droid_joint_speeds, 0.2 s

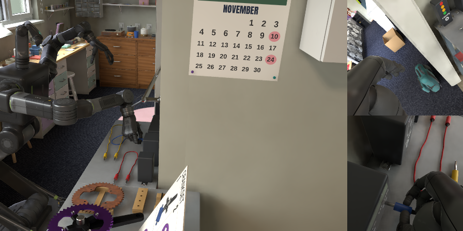R joints 94 18 -89 72 -119 95 -23, 644 -115 875, 41 30 -86, -4 -94 -34, 1, tips 16 35 106, 18 58 109, 6 45 63, -10 43 56, -22 42 51. L joints 54 115 -8 122 112 -80 26, 313 394 1130, 0 0 -100, -100 0 0, 96, tips 15 12 123, 21 -106 124, 4 -106 125, -13 -107 122, -28 -104 102. Torso joints 216. Base. Camera 895 -1562 1578, -6 93 -36, 100 8 4

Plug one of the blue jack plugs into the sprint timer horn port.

[0.00, -0.01, 0.00, -0.01, 0.00, 0.00, 0.00, 1.00, 0.000, 0.000, 0.000, 0.000, 0.000, 0.000, 0.000, 0.000, 0.000, 0.000, 0.000, 0.000, 0.000, 0.000, 0.000, 0.01, 0.00, 0.00, 0.00, 0.00, 0.00, 0.00, 0.00, 0.000, 0.000, 0.000, 0.000, 0.000, 0.000, 0.000, 0.000, 0.000, 0.000, 0.000, 0.000, 0.000, 0.000, 0.000, 0.000, 0.000, 0.000, 0.00]
